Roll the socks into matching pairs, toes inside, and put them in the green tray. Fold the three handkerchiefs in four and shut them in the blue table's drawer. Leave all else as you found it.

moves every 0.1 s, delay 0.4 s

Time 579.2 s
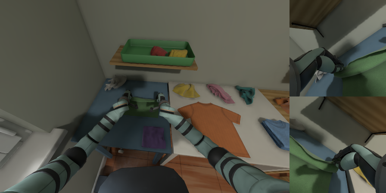C549 R526637362482585550516452586000t513540601i520545605m504545604e581617264 L477637367513586549510548413000t512465605i519460605m503461605e431616263 E497541

R498501486 L499501486
R499502486 L499502486e495503491
R498502487501500499500 L498502487501500500500
R498503488 L498502488
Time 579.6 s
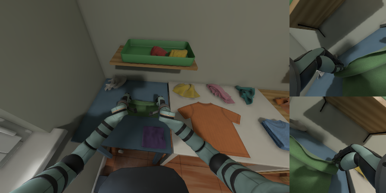C549 R525638355482584551516451586000t513540601i520545605m504545604e582619259 L476637361513586550510549413000t512465605i519460605m503461605e430619257 E497541

R498504488501500500500 L498505488
R498505489 L499506489501500500500
R499507489501500500500 L499507489
R499508490 L499508490501500500500
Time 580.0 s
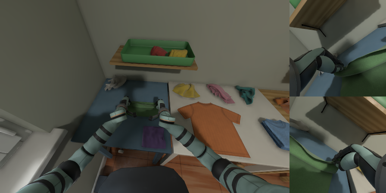C549 R525639350483584552515450585000t513540601i520545605m504545604e583620255 L475638355513585551510550414000t512465605i519460605m503461605e428620252 E497541

R499507492 L499507492
R499504495501500500500 L500504495
R500502497
hold
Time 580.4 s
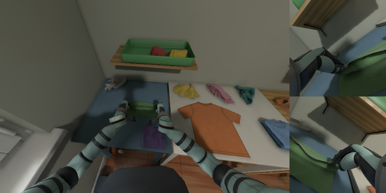C549 R524642345483583553515449585000t513540601i520545605m504545604e582622250 L475642351513585552510551414000t512465605i519460605m503461605e428622247 E497541

hold
R500498499
L499499498
R500499498 L499500497
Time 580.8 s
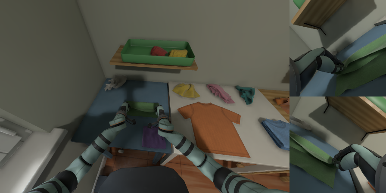C549 R524644344483583554515448584000t513540601i520545605m504545604e582622249 L475644349513585552510551415000t512465605i519460605m503461605e428622246 E497541

R499501496 L499501496
R499503494 L499503494
R499504493 L499504492
R498505492 L499505491
R498505492 L499505491
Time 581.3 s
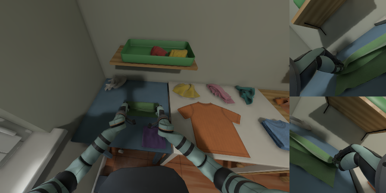C549 R524645343483583554515448584000t513540601i520545605m504545604e582622248 L475644349513585552510551415000t512465605i519460605m503461605e428622245 E497541

R499503493 L499503493
R500502496 L499502495
R500501498
L500500499
